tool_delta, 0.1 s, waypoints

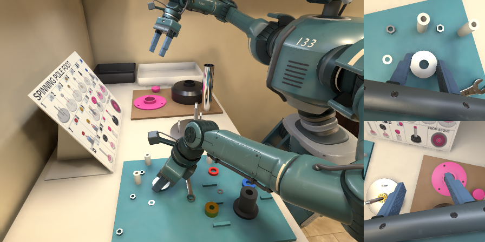R -96 211 876, -42 86 -28, -56 0 83, 71. L -54 450 432, -47 86 19, 37 0 93, 44. Base. Camera 477, 0 52 86, 100 0 0

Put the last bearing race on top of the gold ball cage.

R500500500500500499500 L500500500500500499489 B500500500
